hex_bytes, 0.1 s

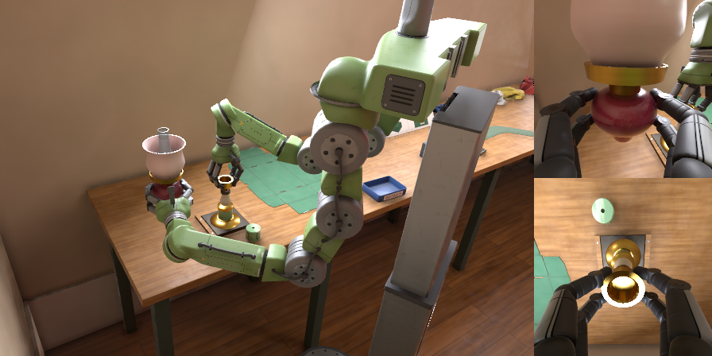R -103 798 1280, 0 100 0, -84 0 -54, 28, tips 19 -22 146, 18 22 146, -18 23 146, -18 -22 146. L -256 709 1080, -33 0 95, 95 0 33, 71, tips 19 45 147, 18 -43 146, -18 -41 147, -18 43 147. Base. Camera 972, 3 52 86, 100 -5 0

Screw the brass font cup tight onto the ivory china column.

8008008007F5801A09E688008008008008008008008008008008008008008008008008008008D0800800800800800800800800800800800800800800800
